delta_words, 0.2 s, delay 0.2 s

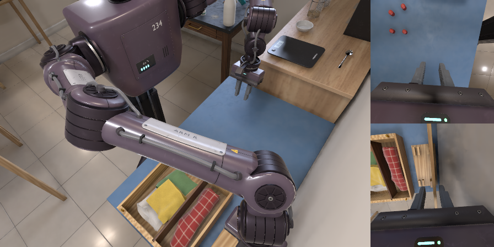R 87 601 81, 2 100 -3, 76 -4 -65, 30. L 154 668 613, -13 98 -16, -76 1 65, 30. Base. Camera 901, -8 80 59, 99 10 0

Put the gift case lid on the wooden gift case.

R down 11 L right 0 B500500500
